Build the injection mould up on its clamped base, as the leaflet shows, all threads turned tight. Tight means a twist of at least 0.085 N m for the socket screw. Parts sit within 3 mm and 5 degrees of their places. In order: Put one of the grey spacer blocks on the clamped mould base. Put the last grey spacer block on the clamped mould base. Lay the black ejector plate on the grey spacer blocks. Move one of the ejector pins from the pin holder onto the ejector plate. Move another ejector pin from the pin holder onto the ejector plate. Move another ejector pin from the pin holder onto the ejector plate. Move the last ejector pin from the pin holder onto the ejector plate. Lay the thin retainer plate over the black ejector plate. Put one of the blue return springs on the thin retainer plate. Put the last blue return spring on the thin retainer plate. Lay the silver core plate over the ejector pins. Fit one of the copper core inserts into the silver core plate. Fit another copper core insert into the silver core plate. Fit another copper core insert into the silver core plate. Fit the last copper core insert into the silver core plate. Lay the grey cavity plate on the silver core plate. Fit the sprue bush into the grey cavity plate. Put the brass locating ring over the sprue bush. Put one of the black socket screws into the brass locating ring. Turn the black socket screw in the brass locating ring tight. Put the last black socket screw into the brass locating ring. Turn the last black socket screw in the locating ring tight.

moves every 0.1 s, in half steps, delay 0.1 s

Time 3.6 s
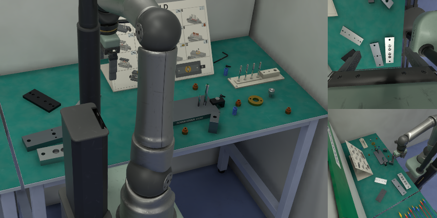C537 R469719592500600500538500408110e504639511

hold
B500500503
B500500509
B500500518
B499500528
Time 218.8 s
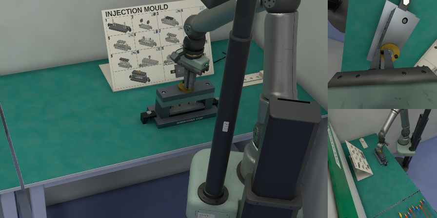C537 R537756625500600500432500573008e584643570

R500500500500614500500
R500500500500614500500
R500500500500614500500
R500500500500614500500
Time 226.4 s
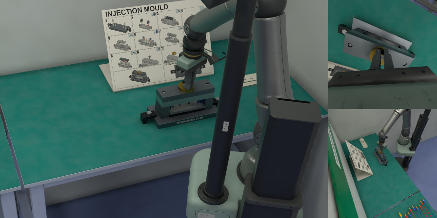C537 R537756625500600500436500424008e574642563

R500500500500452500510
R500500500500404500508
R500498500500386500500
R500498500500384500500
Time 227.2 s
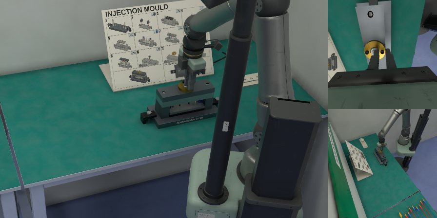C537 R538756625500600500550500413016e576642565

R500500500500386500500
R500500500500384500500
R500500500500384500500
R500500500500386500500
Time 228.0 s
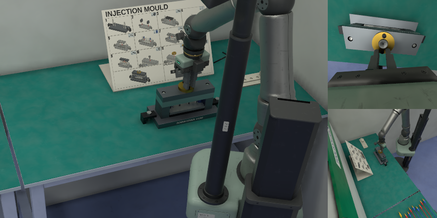C537 R538756625500600500576500565016e580642567

R500500500500386500500
R500500500500384500500
R500502500500384500500
R500502500500384500500
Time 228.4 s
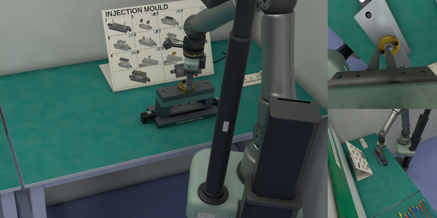C537 R537756625500600500500500600016e582642568

R500502500500386500500
R500500500500386500500e504500502
R500500500500384500500
R498500500500400500484
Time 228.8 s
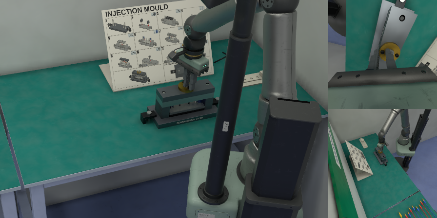C537 R538756625500600500423500564016e583643570

R500500500500482500500
R500500500500568500500
R500500500500608500500
R500500500500616500500
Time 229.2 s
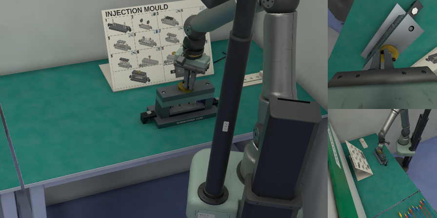C537 R537756625500600500414500551008e583643570

R500500500500618500500
R500500500500616500500
R500500500500616500500
R500500500500616500500
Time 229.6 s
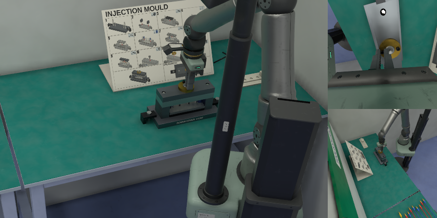C537 R537756625500600500484500599008e581642568

R500500500500616500500
R500500500500616500500
R500500500500616500500
R500500500500616500500
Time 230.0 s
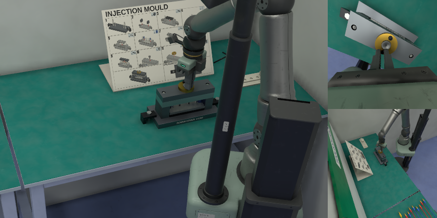C537 R537756625500600500566500575008e580642567

R500500500500616500500
R500500500500616500500
R500500500500616500500
R500500500500616500500
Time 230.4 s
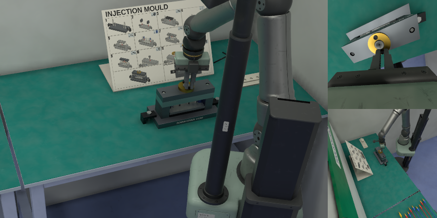C537 R537756625500600500600500498008e578642566

R500500500500616500500
R500500500500616500500
R500500500500616500500
R500500500500616500500
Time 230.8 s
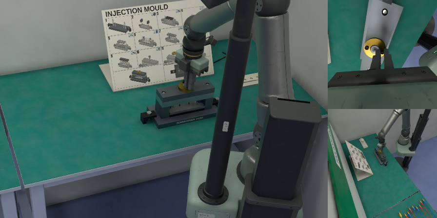C537 R537756625500600500562500421008e576642565

R500500500500616500500
R500500500500614500500
R500500500500614500500
R500500500502608500500
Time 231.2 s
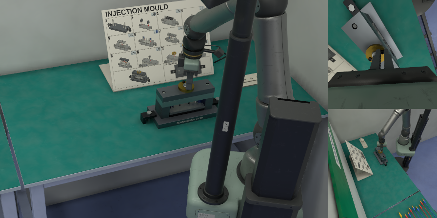C537 R537756625500600500479500402008e575642564

R500500500502568500500
R500500500500524500500
hold
hold
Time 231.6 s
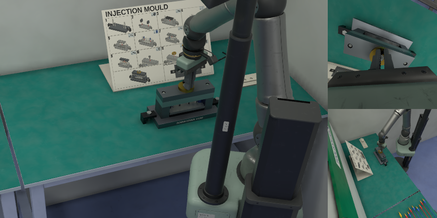C537 R537756625500600500433500426008e574642563

R500500500500450500510
R500498500500400500508
R500498500500382500500
R500498500500382500500
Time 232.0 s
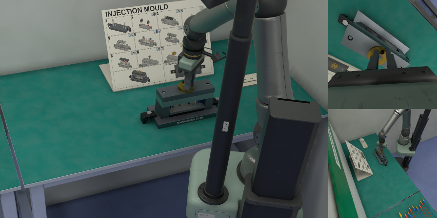C537 R537756625500600500464500407017e574642564

R500498500500382500500
R500500500500380500500
R500500500500380500500
R500500500500382500500
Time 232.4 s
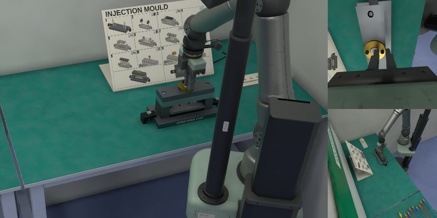C537 R537756625500600500551500414016e576642565

R500500500500382500500
R500500500500382500500
R500500500500382498500
R500500500500382498500
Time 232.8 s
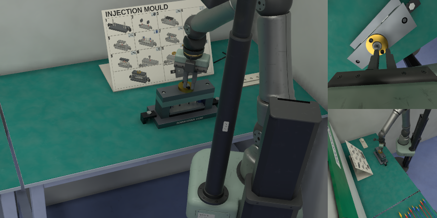C537 R537756625500600500599500486016e578642566

R500500500500380500500
R500500500500382500500
R500500500500382500500
R500500500500382500500
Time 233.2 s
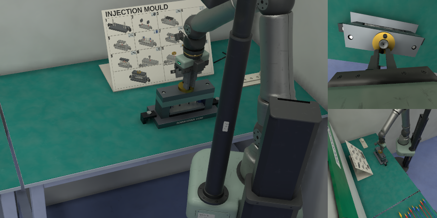C537 R537756625500600500573500569016e580642567

R500500500500382500500
R500500498500382500500
R500500500500380500500e502500502
R500500500500380500500
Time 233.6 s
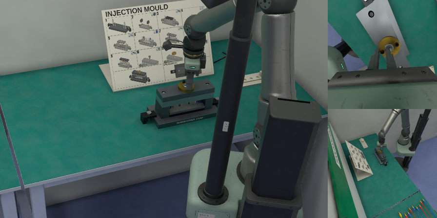C537 R537756625500600500492500600016e582642568

R498500500500382500500
R502500500500382500500
R500502500502382500500
R500502500502382500500
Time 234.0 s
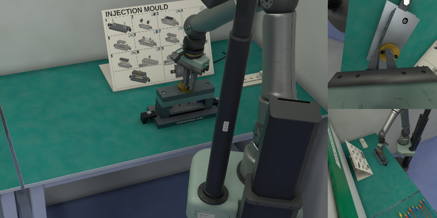C537 R537756625500600500417500555016e583642569

R500502500500382500500
R500500500500388500500
R500500500500416500500
R500500500500448500500
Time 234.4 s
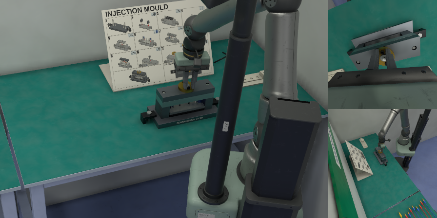C537 R537756625500600500404500471016e586643571

R500500500500462500500
R500500500500466500500
R500502500500466500500e530508525
R500502500500466500500e556516545
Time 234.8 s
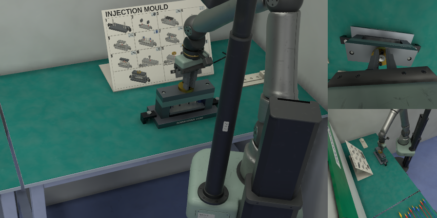C537 R537756625500600500420500441016e587643572

R502500502500486500484e560520547
R500498500500542500500e530512523
R498498500500594500500
R498500500500616500500
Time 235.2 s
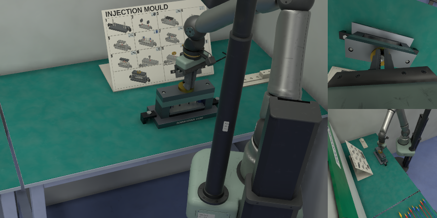C537 R538756625500600500420500440008e597646580

R498498500500620500500
R500498500500620500500
R500498500500618500500
R500498500500618500500
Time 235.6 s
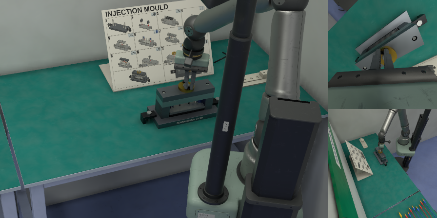C537 R537756625500600500403500524008e591644576

R500498500500618500500
R500498500500618500500
R502498500500618500500
R502498500500618500500
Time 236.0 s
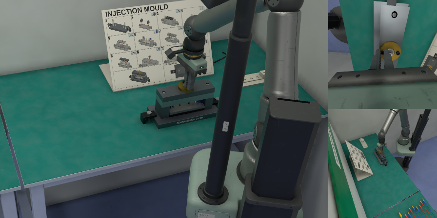C537 R537756625500600500458500591008e587643573

R502498500500618498500
R502498500500618498500
R502498498500618500500
R502498498500618500500
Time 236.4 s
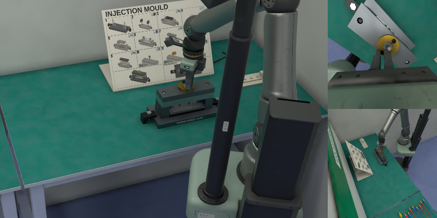C537 R537756625500600500545500589008e584643570

R502498498498618500500
R500498498498618500500
R500498498500618500500
R500498498500620500500
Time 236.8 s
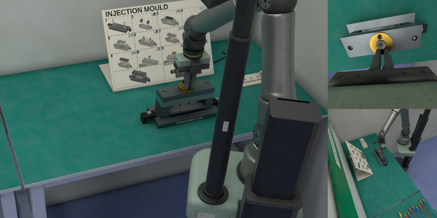C537 R537756625500600500598500521008e582642569

R500498498498618500500
R500498498498618500500
R500498498500618500500
R500498498500618500500
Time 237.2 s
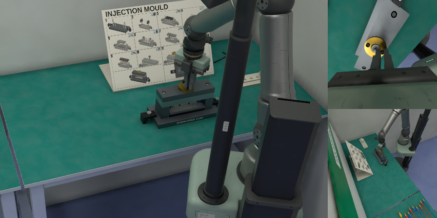C537 R538757625500600500578500437008e580642567

R498498498500618500500
R498498498500620500500
R498498498500620500500
R498498500500618502500
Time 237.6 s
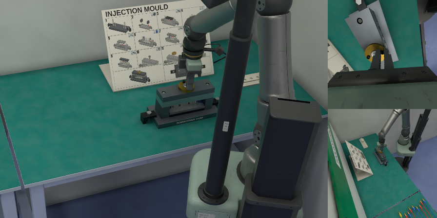C537 R538757625500600500499500400008e578642566

R498498500498604502500
R498498500500558500500
R498498500500518500500
hold
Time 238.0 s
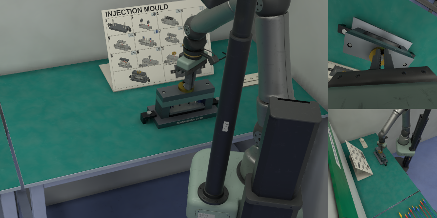C537 R538757625500600500435500424008e576642565

hold
R498498500500450500510
R498498500500400500508
R498496500500380500500
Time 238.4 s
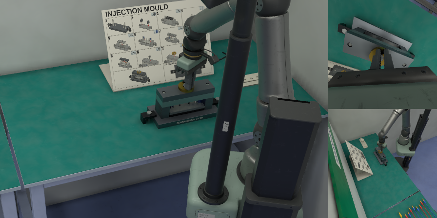C537 R538756625500600500445500416010e577642565

R502498500500380500500
R502500500500382500500
R500500500500382500500
R500500500500382500500
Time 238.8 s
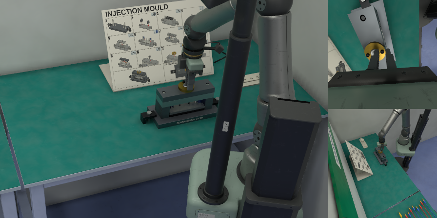C537 R537756625500600500532500405016e579642566

R500500500500382500500
R500500500500382500500
R500500500500382498500
R500500500500382498500
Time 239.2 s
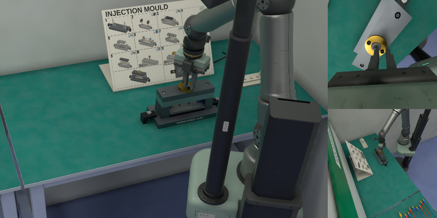C537 R537756625500600500594501465016e580642567

R500500500500380500500
R500500500500380500500
R500500500500382500500
R500500500500382500500
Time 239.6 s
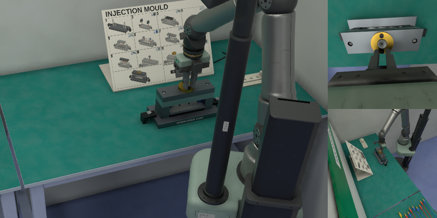C537 R537756625500600500585500552016e582642569

R500500500500382500500
R500500500500382500500
R500500500500382500500
R500500500500380500500
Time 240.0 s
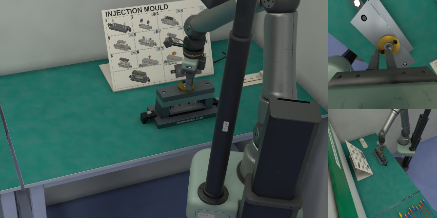C537 R537756625500600500513500599016e584643570

R500500500500382500500
R500500500500382500500
R500500500502382500500
R500502502502382500500
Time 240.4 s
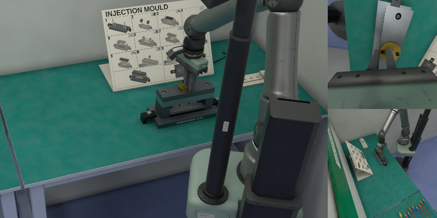C537 R537756625500600499431500572016e587643572

R500502500500380500500e524506520
R500502500500380500500
R502500500500382500500
R500500498500382500500
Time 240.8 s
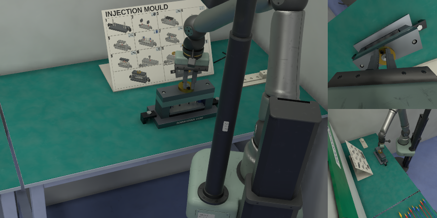C537 R537756625500600500400500490016e592644576

R500502500500398500484e552522544
R500502500500478500500e546522540
R498500500500566502500
R498500502500606500500
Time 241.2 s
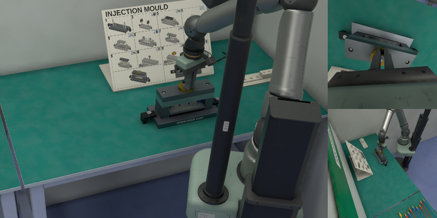C537 R538756625500600500423500436008e600648583

R498500502500614500500
R498500502500614500500
R500500502500614500500
R500500502500614500500
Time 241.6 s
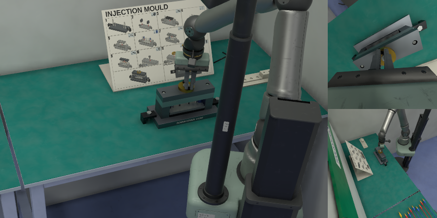C537 R537756625500600500401500512008e594645578

R500500502502614500500
R502500502500612498500
R502500502500612498500
R502500502500612500500
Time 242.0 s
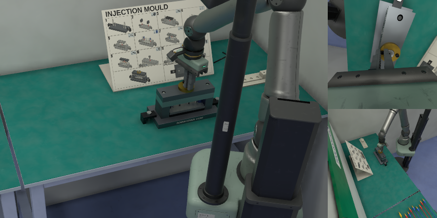C537 R537756625500600500444500583008e589644574

R502500500500612500500
R502500500500612498500
R504500500500612498500
R504500500500612500500
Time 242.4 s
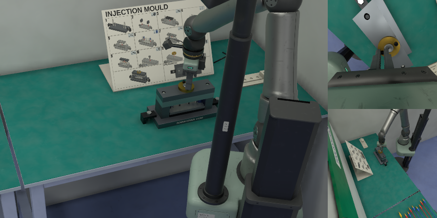C537 R537756625500600500525500597008e586643572

R502500498500612500500
R502500498498612500500
R502500498498614500500
R502500496498614500500
